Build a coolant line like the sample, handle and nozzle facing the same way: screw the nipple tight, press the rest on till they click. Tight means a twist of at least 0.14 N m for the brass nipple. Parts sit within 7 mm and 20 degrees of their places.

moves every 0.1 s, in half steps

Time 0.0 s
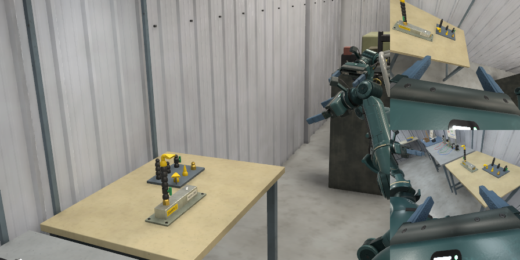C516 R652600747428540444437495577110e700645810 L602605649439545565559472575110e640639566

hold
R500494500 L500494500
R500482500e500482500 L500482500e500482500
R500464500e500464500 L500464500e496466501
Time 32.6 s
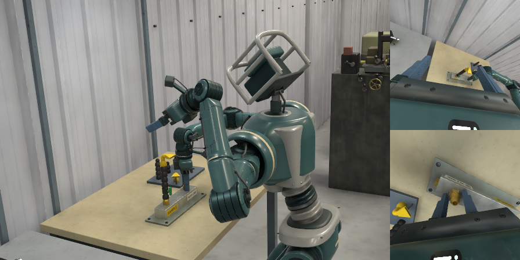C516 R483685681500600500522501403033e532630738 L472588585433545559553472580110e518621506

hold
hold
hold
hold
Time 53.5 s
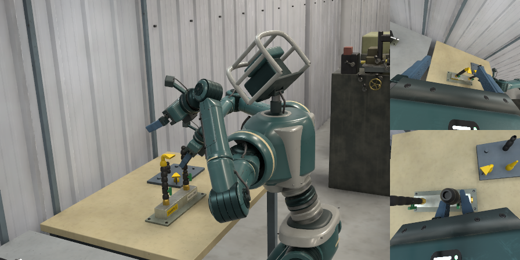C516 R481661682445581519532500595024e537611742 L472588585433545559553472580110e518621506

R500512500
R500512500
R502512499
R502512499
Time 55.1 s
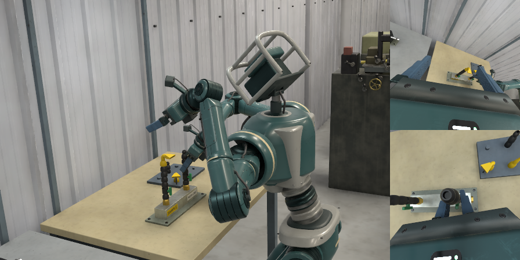C516 R481665682444581520533500595024e536614742 L472588585433545559553472580110e518621506

hold
hold
R497500500500500500500
R497498500
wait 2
R497496500
hold
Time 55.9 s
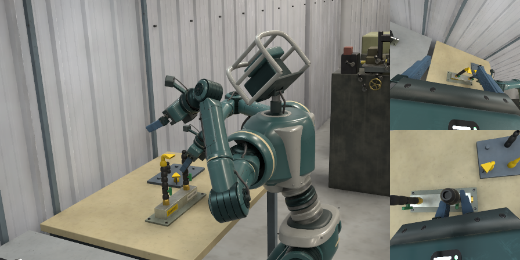C516 R481665682445581520533499595024e536614741 L472588585433545559553472580110e518621506

hold
R497496500498500501510
hold
hold
hold
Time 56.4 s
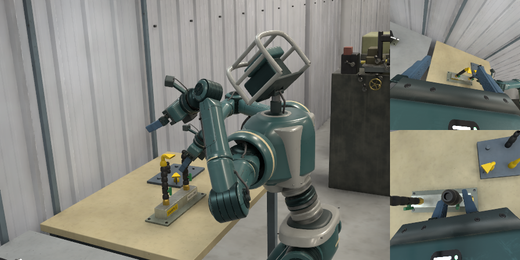C516 R481664682445581519533500595034e536614742 L472588585433545559553472580110e518621506

hold
hold
R510484497500500500518
R515466496500504500500
R488454508500518497500
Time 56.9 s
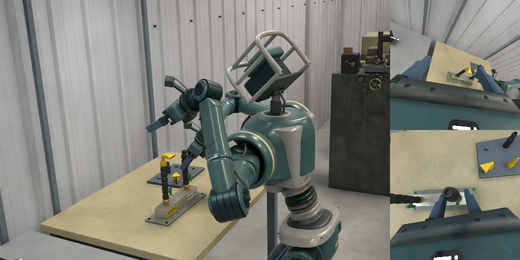C516 R483661682445581520534500594047e537612742 L472588585433545559553472580110e518621506

R453452524499534496500
R428462545498548494500
R425476563495556494500
R449490585495562494500
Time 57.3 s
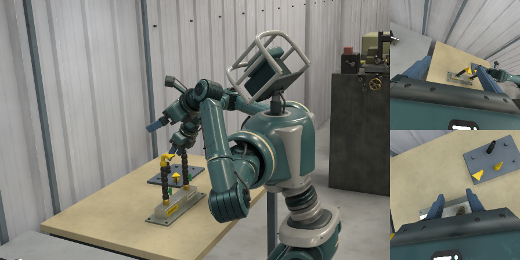C516 R470653690457584534561500579052e532608736 L472588585433545559553472580110e518621506

R479500599493566495500e503500503
R504524601495566497500e514508517
R519550594495564497500
R519576575495560497500
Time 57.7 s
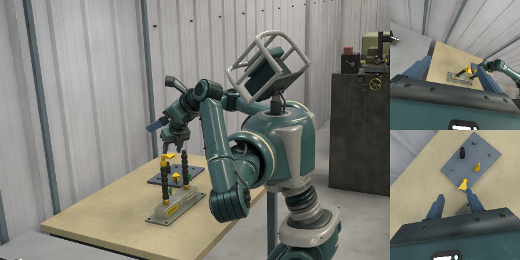C516 R468656708476586544588500547052e533611738 L472588585433545559553472580110e518621506

R514586559493556498500
R508582543494544500500
R506570532497530500500
R504550520498516501500
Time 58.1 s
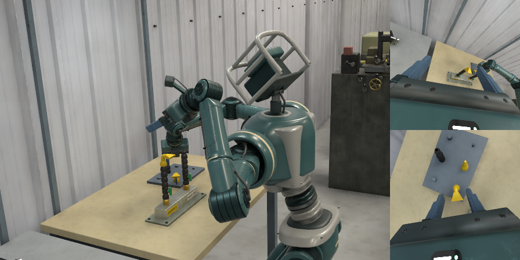C516 R471674720496589546599500510052e533620739 L472588585433545559553472580110e518621506

R500532513500508500500
R500516506
hold
hold
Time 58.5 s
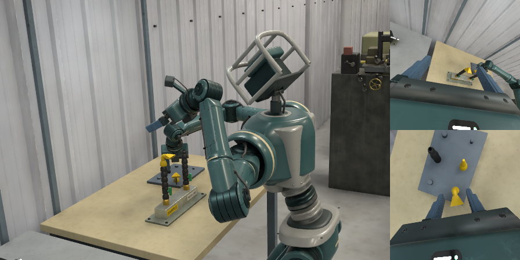C516 R471679722497589546600500507052e533623740 L472588585433545559553472580110e518621506

hold
hold
R498520504
R496542511497500500500
R496558517
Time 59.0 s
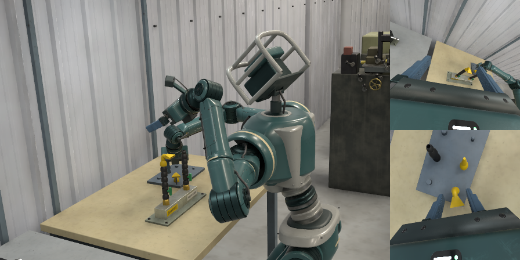C516 R471681722497589546600500507052e533625740 L472588585433545559553472580110e518621506

R497558518
R500548516
R501530510498500501460
R501514504498500501460
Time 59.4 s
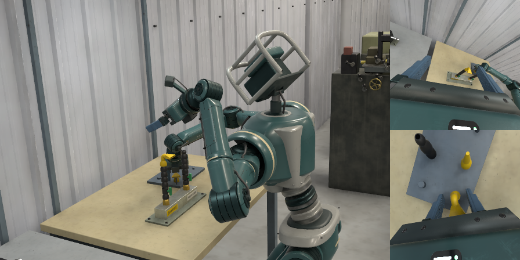C516 R470693726497590544600500507048e534630740 L472588585433545559553472580110e518621506

R498504501500500500460
R500500500500500500461
R500500500
hold
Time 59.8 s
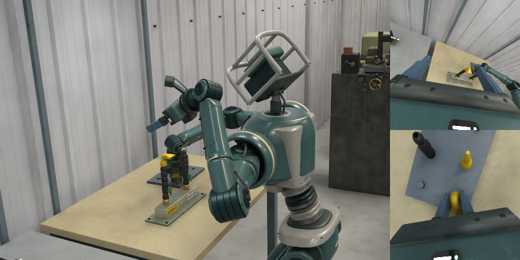C516 R470693726497590544600500507024e534630740 L472588585433545559553472580110e518621506

hold
hold
R500480497
R500456494500496500500
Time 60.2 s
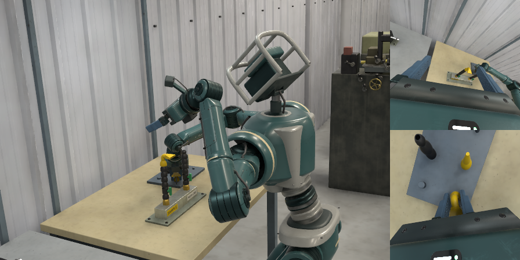C516 R470691726497590544600500507024e534629740 L472588585433545559553472580110e518621506

R503424482500484500500
R507404468502472499500
R509394455502460499500
R512394443500452500500e514438507
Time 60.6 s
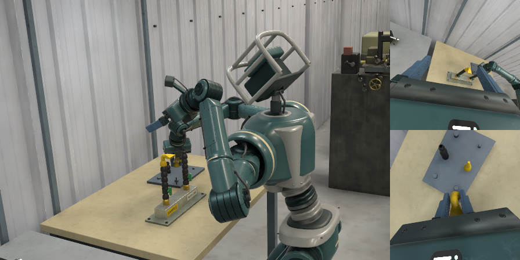C516 R472671718487589543595500530024e536620742 L472588585433545559553472580110e518621506

R513396434500446500500
R516400429500444500500
R518404425499442498500
R520410418499444498500
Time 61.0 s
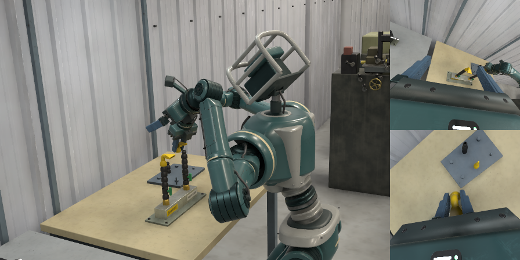C516 R476650703470589534575500566024e539608742 L472588585433545559553472580110e518621506

R522418411500448500500
R523432407500452500500
R523456412500462500500
R520482428499474498500
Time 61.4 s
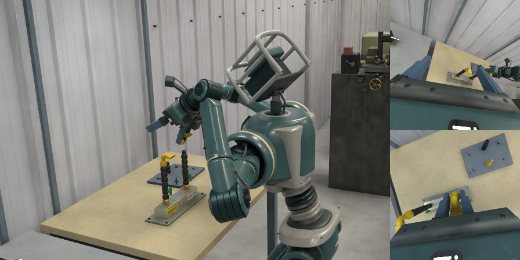C516 R480638687462589525553500585024e536601738 L472588585433545559553472580110e518621506

R512506456499484498500
R504520483
R500518497
hold
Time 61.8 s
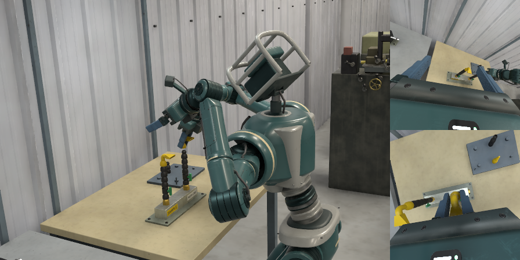C516 R482640681460589521547500588024e534602736 L472588585433545559553472580110e518621506

R500502500500500500500
hold
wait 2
R501502502
R501506504
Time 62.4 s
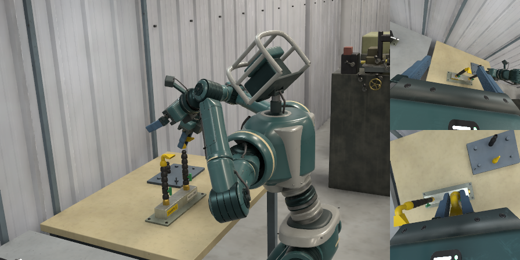C516 R482641681460589521547500588024e534602737 L472588585433545559553472580110e518621506

R501510504
R501510504
R501510504500500503500
R501510502
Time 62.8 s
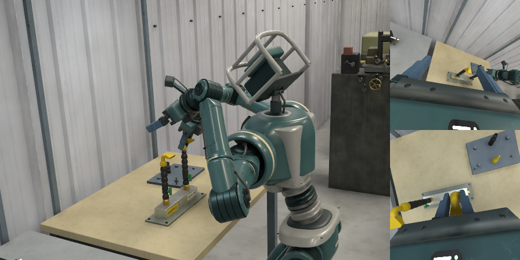C516 R482643682460589521547500588024e535603738 L472588585433545559553472580110e518621506

R500510500
R500510500
R500512500
R500512500
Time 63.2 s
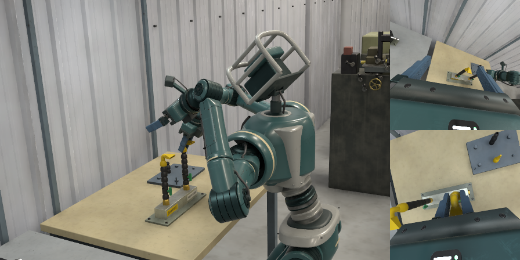C516 R482645682459589521547501588024e535604738 L472588585433545559553472580110e518621506

R500514500
R500516500
R501520502
R501522502
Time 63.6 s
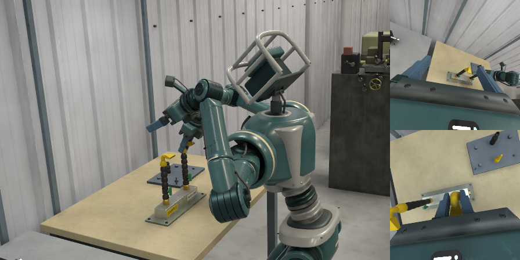C516 R482646682458588521547501588024e535605738 L473588585433545559553472580110e518621506

R501524502
R498524501
R501528502
R498502501500500500500
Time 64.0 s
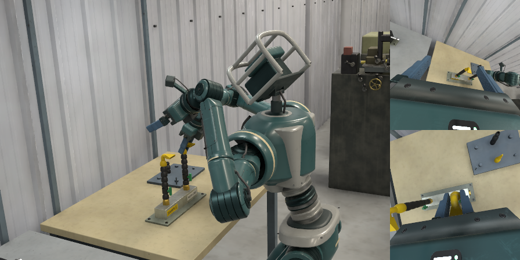C516 R482646682457588521547501588024e535605738 L473588585433545559553472580110e518621506

R500502503499500496500
R497502503
hold
hold
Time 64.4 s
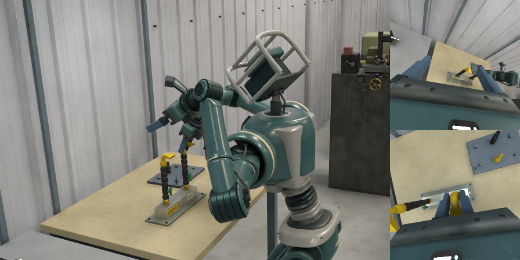C516 R482646682459589521547501588024e535605738 L472588585433545559553472580110e518621506

hold
hold
R503502500500500497500
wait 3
R500500500
R500498500
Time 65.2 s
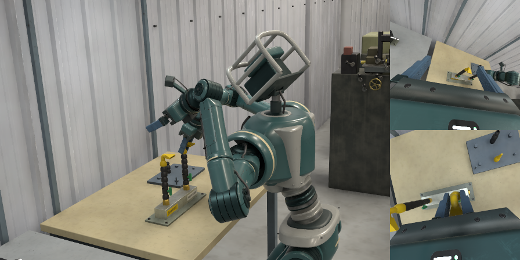C516 R482646682460589521547501588024e535605738 L472588585433545559553472580110e518621506

hold
hold
hold
R500498500500500500510
hold
